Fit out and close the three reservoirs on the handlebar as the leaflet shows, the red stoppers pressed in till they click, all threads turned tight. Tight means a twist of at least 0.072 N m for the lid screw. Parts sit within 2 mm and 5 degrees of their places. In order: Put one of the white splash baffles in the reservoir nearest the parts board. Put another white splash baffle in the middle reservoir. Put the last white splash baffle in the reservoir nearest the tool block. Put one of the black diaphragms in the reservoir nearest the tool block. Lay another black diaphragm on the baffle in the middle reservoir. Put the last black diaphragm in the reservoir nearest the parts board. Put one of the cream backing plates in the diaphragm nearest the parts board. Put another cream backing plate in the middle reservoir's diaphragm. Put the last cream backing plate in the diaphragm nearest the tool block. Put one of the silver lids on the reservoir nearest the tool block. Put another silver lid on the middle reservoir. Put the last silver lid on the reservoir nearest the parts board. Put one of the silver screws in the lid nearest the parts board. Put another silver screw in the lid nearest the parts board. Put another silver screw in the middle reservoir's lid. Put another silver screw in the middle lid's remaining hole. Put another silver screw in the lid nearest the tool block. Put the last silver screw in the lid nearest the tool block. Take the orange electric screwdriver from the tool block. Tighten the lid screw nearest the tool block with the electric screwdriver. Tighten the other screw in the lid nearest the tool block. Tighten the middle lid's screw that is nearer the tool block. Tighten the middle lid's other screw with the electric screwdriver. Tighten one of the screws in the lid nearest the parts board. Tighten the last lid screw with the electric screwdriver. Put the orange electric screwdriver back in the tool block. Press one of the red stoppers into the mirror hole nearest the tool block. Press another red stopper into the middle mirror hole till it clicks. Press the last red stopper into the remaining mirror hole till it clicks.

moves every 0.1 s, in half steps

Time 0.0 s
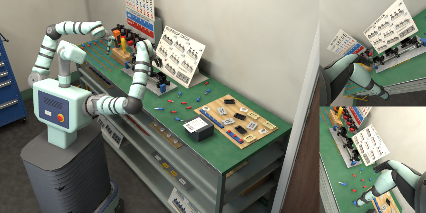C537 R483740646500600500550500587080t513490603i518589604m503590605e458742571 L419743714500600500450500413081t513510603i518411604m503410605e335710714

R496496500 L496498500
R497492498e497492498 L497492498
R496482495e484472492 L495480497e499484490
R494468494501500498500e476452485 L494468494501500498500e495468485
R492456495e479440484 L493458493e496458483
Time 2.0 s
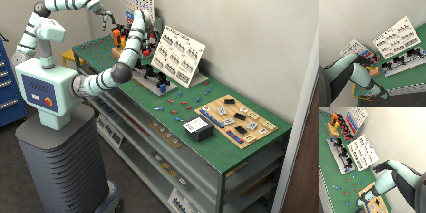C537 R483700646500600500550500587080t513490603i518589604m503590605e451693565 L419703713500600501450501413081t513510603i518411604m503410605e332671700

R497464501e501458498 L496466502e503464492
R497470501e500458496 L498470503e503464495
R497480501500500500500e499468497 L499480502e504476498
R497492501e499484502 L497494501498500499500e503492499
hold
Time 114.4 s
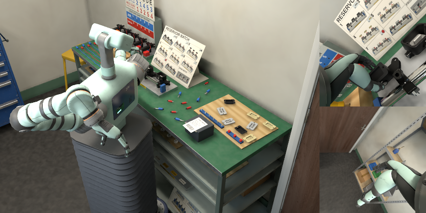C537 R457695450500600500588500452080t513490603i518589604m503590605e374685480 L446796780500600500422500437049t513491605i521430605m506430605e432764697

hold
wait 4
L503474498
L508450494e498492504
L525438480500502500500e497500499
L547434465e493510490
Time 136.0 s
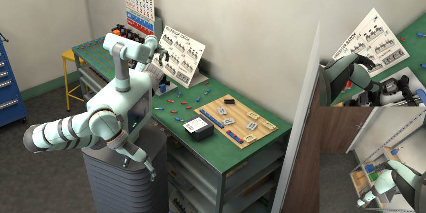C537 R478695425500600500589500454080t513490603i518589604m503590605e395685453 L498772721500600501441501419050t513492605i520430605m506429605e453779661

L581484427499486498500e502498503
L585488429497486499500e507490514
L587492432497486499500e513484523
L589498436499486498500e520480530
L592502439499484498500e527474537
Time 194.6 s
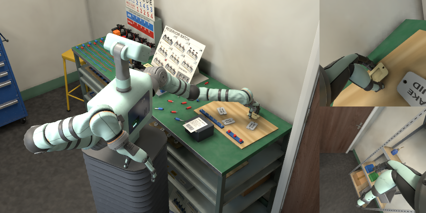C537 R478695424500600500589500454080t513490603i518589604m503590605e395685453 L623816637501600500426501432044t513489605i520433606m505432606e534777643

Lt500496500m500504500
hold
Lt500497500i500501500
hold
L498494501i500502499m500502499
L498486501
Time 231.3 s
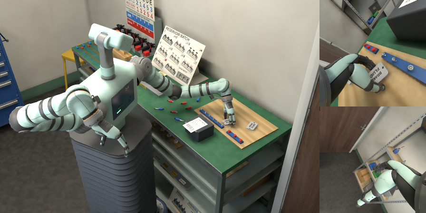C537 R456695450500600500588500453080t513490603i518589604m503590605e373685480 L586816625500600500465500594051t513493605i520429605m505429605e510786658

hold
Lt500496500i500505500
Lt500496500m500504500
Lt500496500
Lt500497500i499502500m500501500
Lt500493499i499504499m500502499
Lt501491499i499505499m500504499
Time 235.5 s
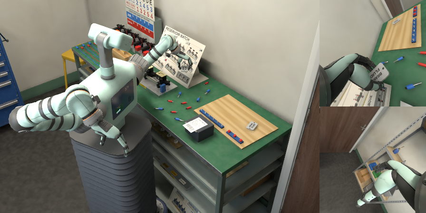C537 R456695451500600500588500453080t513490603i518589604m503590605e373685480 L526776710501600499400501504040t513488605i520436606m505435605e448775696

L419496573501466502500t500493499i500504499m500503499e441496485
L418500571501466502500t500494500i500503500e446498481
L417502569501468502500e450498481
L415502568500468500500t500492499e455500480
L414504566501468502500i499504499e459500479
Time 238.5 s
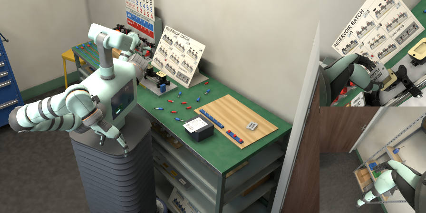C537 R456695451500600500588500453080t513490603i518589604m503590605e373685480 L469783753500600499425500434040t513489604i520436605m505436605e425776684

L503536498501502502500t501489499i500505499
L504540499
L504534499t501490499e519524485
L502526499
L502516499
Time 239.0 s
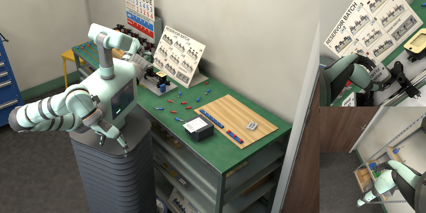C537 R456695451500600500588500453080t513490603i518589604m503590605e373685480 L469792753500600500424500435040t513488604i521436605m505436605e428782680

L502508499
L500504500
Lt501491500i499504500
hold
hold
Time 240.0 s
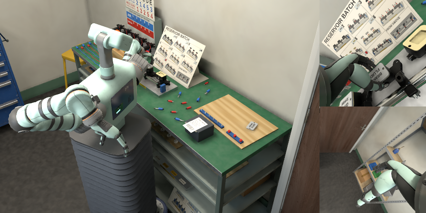C537 R456695451500600500588500453080t513490603i518589604m503590605e373685480 L469794753500600500424500435041t513489605i521436606m505435605e429783679

hold
Lt500495500m500502500
Lt500498500i500501500m500501500
Lt500501500i500499500m500499500
L502498499t500501500i500498500m500498500
Lt500502500i500498500m500498500
Lt500503500i500497500m500497500
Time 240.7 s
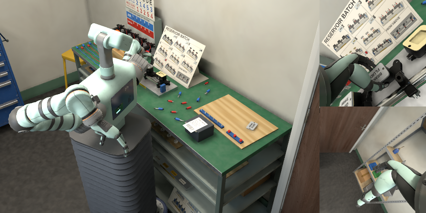C537 R456695451500600500588500453080t513490603i518589604m503590605e373685480 L469794753500600500424500435044t513490605i521434606m505434605e429783679

Lt500504500i500494500m500495500
Lt500502500
Li499497500
Lt500499500
hold
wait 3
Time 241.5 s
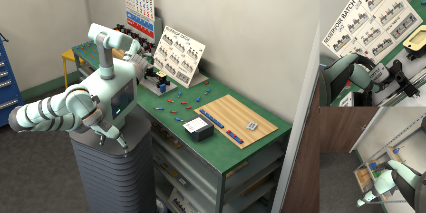C537 R456695451500600500588500453080t513490603i518589604m503590605e373685480 L469794753500600500424500435051t513492605i520429606m505429605e429783679

L503476498500502500500
L508452494500506500500
L524438486500510500500e488472525
L545434474499514498500e493470529
L568442461499518498500e499476527
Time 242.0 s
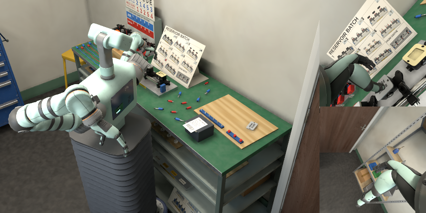C537 R455695451500600500588500453080t513490603i518589604m503590605e373685480 L474782750500600500420500441051t513492605i520429606m505429605e426777684

L584456452500520500500e510482525
L592472447500520500500e519488524
L592480444499518498500e526494521
L593486441499518498500e534500521
L592490440499520498500e539500522
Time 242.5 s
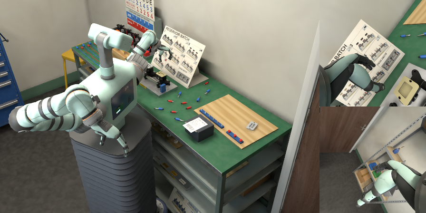C537 R456695451500600500588500453080t513490603i518589604m503590605e373685480 L498775736500600500410500456051t513492605i520429606m505429605e432774690

L592494440499520498500e544502521
L592496440499520498500e548502520
L591498438499520498500e554502519
L590500436499520498500e557502516
L587502436499520498500e562502513
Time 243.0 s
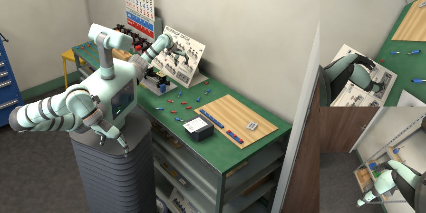C537 R456695451500600500588500453080t513490603i518589604m503590605e373685480 L525775717500600500403500475051t513492605i520429606m505429605e445774696

L586502434499520498500e564504509
L585502432500518500500e569504506
L583504431500518500500e572504502
L582506429499520498500e571506497
L581508427499520498500e573506494
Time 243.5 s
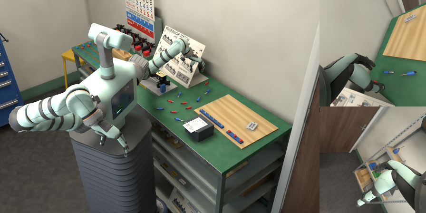C537 R456695450500600500588500453080t513490603i518589604m503590605e373685480 L548777698499600500400499493051t513492605i520429606m505429605e464775698

L580508429499520498500e573506489
L578508427499520498500e574506484
L576510424499520498500e572506477
L573514423499518498500e570506471
L572514421499518498500e568508465
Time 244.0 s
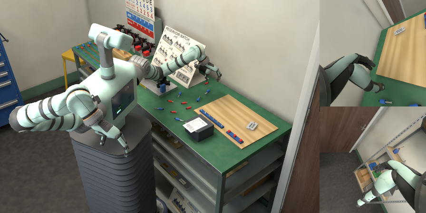C537 R456695450500600500588500453080t513490603i518589604m503590605e373685480 L569781677499600500401499511051t513492605i520429606m505429605e485775693

L569516421501520497500e568508461
L568518419501520497500e565508458
L568520419499520498500e565508453
L566520419498520497500e561506448
L564522417498518497500e558504443
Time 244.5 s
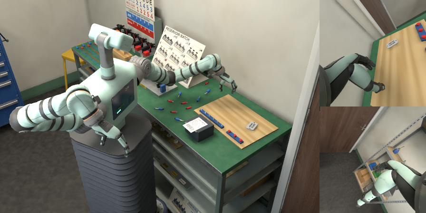C537 R456695450500600500588500453080t513490603i518589604m503590605e373685480 L588787655499600500404499530051t513492605i520429606m505429605e503777681

L562524417499518498500e557502439
L560526418499520498500e555500436
L560528418499520498500
L559530416501520497500
L557532417501520497500
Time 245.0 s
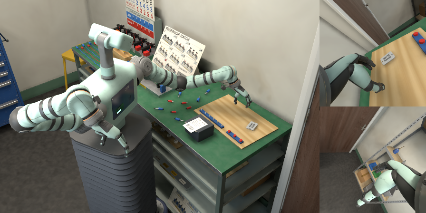C537 R456695450500600500588500453080t513490603i518589604m503590605e373685480 L605795632499600500412499547051t513492605i520429606m505429605e518775664

L556536418499518498500
L551542422498518497500
L545544431499518496500
L529540451501514497500
L514530474499508498500
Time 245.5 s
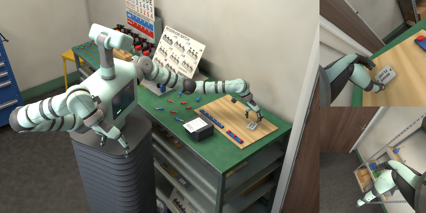C537 R456695450500600500588500453080t513490603i518589604m503590605e373685480 L617807615499600500420499559051t513492605i520429606m505429605e529769647

L505516489
hold
hold
hold
hold
hold
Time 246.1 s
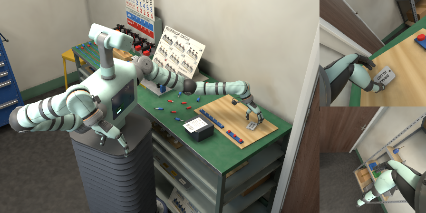C537 R456695450500600500588500453080t513490603i518589604m503590605e373685480 L618808614500600500420500560051t513492605i520429606m505429605e529769645

L497498502
hold
L497496502
hold
hold
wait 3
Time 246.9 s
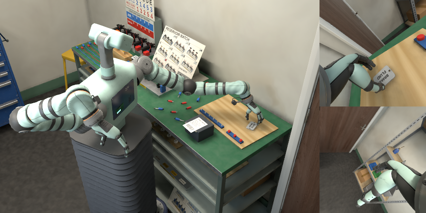C537 R456695450500600500588500453080t513490603i518589604m503590605e373685480 L617808614500600500420500560051t513492605i520429606m505429605e529769646

L496514501
L494532499
L496532498
L497524499
L498512501502500499500
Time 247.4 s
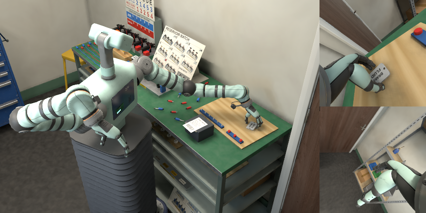C537 R456695450500600500588500453080t513490603i518589604m503590605e373685480 L617815614500600499420500560051t513492605i520429606m505429605e528770645

L498504501
L498500501
hold
Lm501500500
Lt500497500i500501500m501503500
Lt500495500i500504500m500505500
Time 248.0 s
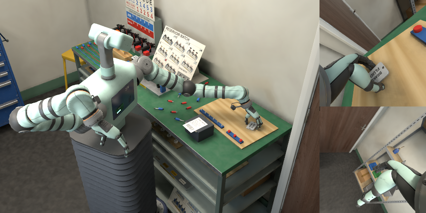C537 R456695450500600500588500453080t513490603i518589604m503590605e373685480 L617816614500600500420500560049t513491605i520429606m506430605e528771644

Lm500505500
Lt500496500m500505500
Li500504500
Lt500499500i500501500m500501500
Lt500495499i500502499m500502499
Lt501491499i500503499m500504499
Lm500505499
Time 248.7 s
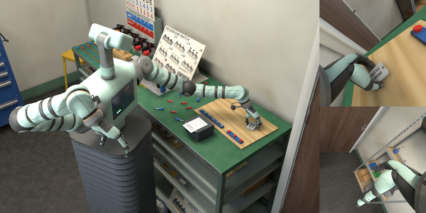C537 R456695450500600500588500453080t513490603i518589604m503590605e373685480 L617816614500600500420500560041t513487604i520433605m506434605e528771644

L498492501t500490499i500504500m500506499
L498486501m500507499
L498476501
L498466501
L498460501
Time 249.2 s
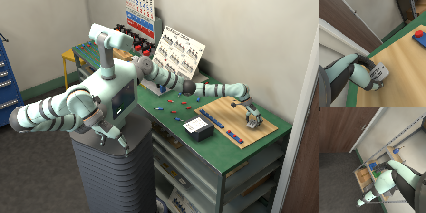C537 R456695450500600500588500453080t513490603i518589604m503590605e373685480 L617811614500600500420500560040t513487604i520434605m506434605e528770645

L498462501
L498472501
L498480501
L498488501
Lt500491499m499505499
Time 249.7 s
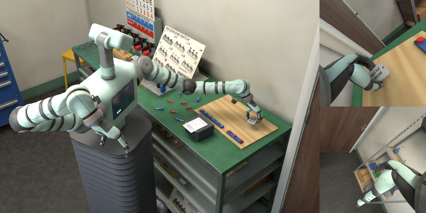C537 R456695450500600500588500453080t513490603i518589604m503590605e373685480 L617806614500600500420500560040t513487605i520434605m505434605e529769646

hold
Lt500492499
L497494502
L491478511500496500500
L483460524500490500500
L468452549500484500500
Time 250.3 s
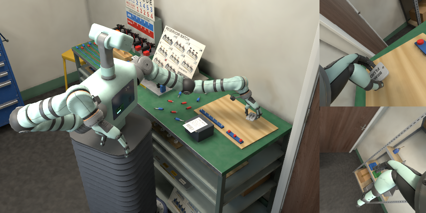C537 R456695450500600500588500453080t513490603i518589604m503590605e373685480 L614800618500600500417500556040t513487605i520434605m505434605e528770649

L453452569498480501500
L444456582498478501500e457526561
L439462588500478500500
L436468587501476502500
L435472586499476503500
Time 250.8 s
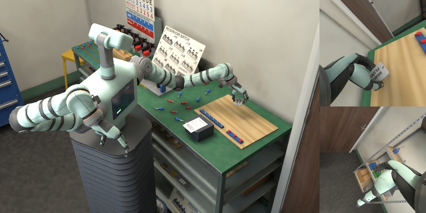C537 R456695450500600500588500453080t513490603i518589604m503590605e373685480 L599790640501600500407501536040t513487605i520434605m505434605e515776667

L433474587499476503500
L432476588499476503500e442508557
L429478585499478503500e440506551
L428480583501478502500e436502551
L426482582501476502500e432500549
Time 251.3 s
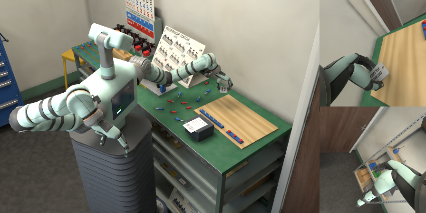C537 R456695450500600500588500453080t513490603i518589604m503590605e373685480 L582785661501600500402501517040t513487605i520434605m505434605e498778683

L423482582499476503500e428500544
L421482579499476503500e426498541
L419486577501476502500e423498536
L416488575501476502500e420498528
L414488573499476503500e418498522
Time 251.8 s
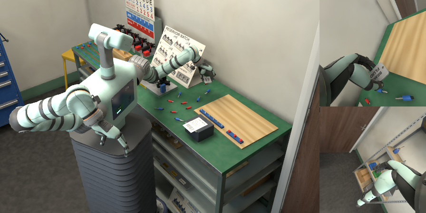C537 R456695450500600500588500453080t513490603i518589604m503590605e373685480 L558781684501600499400501492040t513487605i520434605m505434605e477779693

L413490572499476503500e416498516
L413492567501476502500e415498510
L409494565501476502500e413496504
L408494563499476503500e414496498
L406494562499476503500e415496493
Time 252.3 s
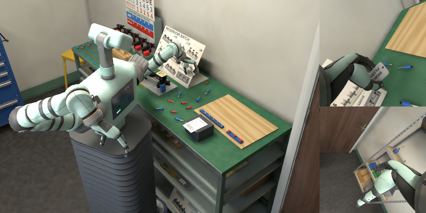C537 R456695450500600500588500453080t513490603i518589604m503590605e373685480 L533779702501600499405500470040t513487605i520434605m505434605e454778694

L404496558501476502500e417498484
L403498557501476502500e418498476
L405498556498476501500e425498472
L404500554498476501500e429498466
L402504552501476502500e434498463
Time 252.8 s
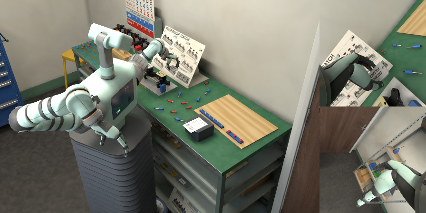C537 R456695451500600500588500453080t513490603i518589604m503590605e373685480 L507779717501600499413501450040t513487605i520434605m505434605e433778687

L407506549501476502500e444500461
L416508543499478503500e452502462
L437512531499484503500e470506467
L462514519501490502500
L482510510
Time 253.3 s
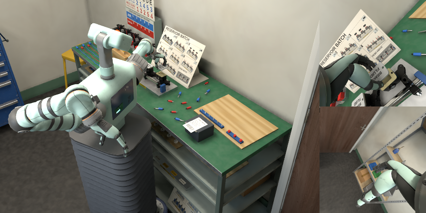C537 R455695450500600500588500453080t513490603i518589604m503590605e373685480 L490782726501600500422500438040t513487605i520434605m505434605e423779678

hold
hold
hold
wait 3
L504498499
hold
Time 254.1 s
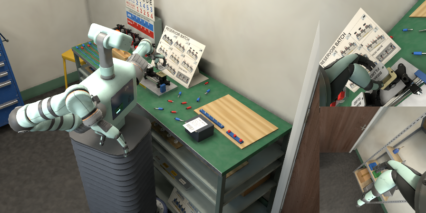C537 R456695450500600500588500453080t513490603i518589604m503590605e373685480 L490783726500600500422500438040t513487605i520434605m505434605e423780677

hold
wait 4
L503516498t499491499i499503500m501506499
L506536498
L504540499
L502534499e516528474
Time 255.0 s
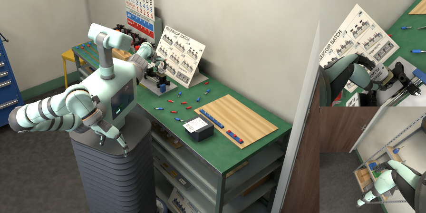C537 R456695450500600500588500453080t513490603i518589604m503590605e373685480 L490789726500600500422500438040t512487604i519434605m506434605e425784673

L502524499
L501516502t501492499m500505499
L501510502t501493499i500502500
hold
L500500500
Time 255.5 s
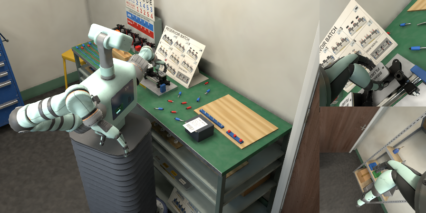C537 R456695450500600500588500453080t513490603i518589604m503590605e373685480 L490794726500600500422500438040t512487604i520434606m506434605e427788670

hold
L502498499t500491499i500503500m499506499
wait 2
Lt501491499
hold
Lt501493499m500505498
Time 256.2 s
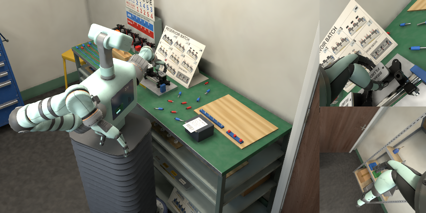C537 R456695450500600500588500453080t513490603i518589604m503590605e373685480 L490794726500600500422500438040t513487604i520434606m505434605e427788669

Li499502499
Lm500504499
Lt500491499m500505499
Lt500493499i500502500m500504499
Lt500498500i500501500m500502500
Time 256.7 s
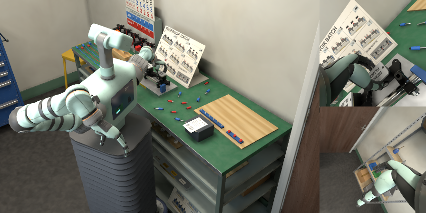C537 R456695450500600500588500453080t513490603i518589604m503590605e373685480 L490794726500600500422500438040t513487604i519434605m505434605e427788669

Lt500501500i500499500m500499500
Lt500502500m500499500
Lt500502500i500498500m500498500
Lt500502500i500497500m500498500
Lt500503500i500497500m500497500
Lt500503500m500497500
hold
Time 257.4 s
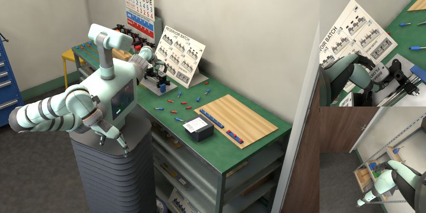C537 R456695450500600500588500453080t513490603i518589604m503590605e373685480 L490794726500600500422500438049t513492604i519430605m506430605e427788670

Li501499500
Lm500499500
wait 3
L503476501t500494500i500506500m500506500
L508454497t500488500i500512500m500511500
L528436488t500488500i500512500m500512500e496464551
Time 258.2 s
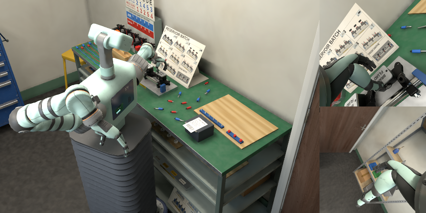C537 R456695450500600500588500453080t513490603i518589604m503590605e373685480 L492788725500600500422500437036t513485605i520437605m506437605e425785673

L549428476t500489500i500511500m500512500e506456566
L567434466t500497500i500505500m500505500e518452572
L578444459t500497500i500504500m500504500e531452573
L585454451t500499500i500501500m500501500e544452572
L588462447499500498500t500495499i499503499m500503499e555452566
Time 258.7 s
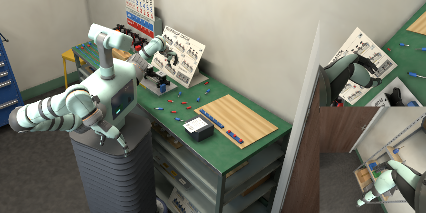C537 R456695450500600500588500453080t513490603i518589604m503590605e373685480 L512772714500600500422500437021t513478605i520445605m506445605e432772693

L586470441t500499500i499500500m500501500e562454559
L581478435t500496499i500502500m500502500e569454552
L578490427t500499500i500500501m500500501e575460543
L572502421t500497500i500501500m500501500e576464533
L564512417t500500501i500499500m500499500e577466525
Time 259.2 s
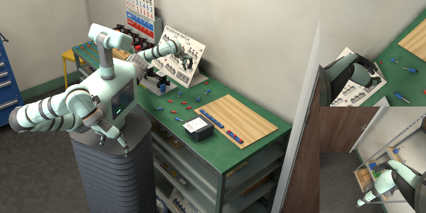C537 R456695451500600500588500453080t513490603i518589604m503590605e373685480 L531770697500600500422500437016t513475604i520446606m506447605e451759707

L558522414e577474517
L548534414497500499500e576482508
L542542413t500501500e576488501
L535548413e576494494
L529554415
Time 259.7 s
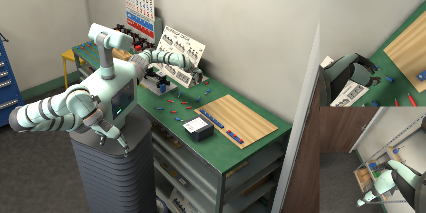C537 R456695450500600500588500453080t513490603i518589604m503590605e373685480 L545782671500600500422500437017t513476605i520446605m506446605e473753709

L526560417
L521566420
L517570430497500499500e555538467
L514568442e536554464
L506556462e515548473
